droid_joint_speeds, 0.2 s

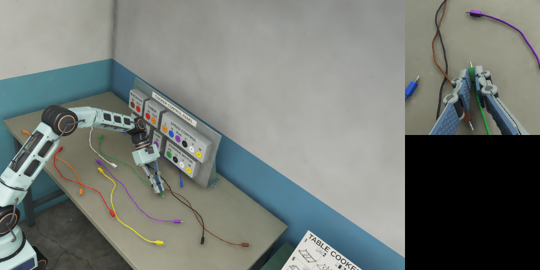R joints -16 43 -18 77 -35 70 109, 605 -151 33, -4 -71 -70, -100 5 1, 10. Torso joints 150. Base. Camera -176 -845 1072, 68 47 -57, 66 -72 20

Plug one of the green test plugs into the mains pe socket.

[-0.11, -0.33, -0.01, 0.19, -0.10, -0.03, -0.15, 1.00, 0.000, 0.000, 0.000, 0.00]
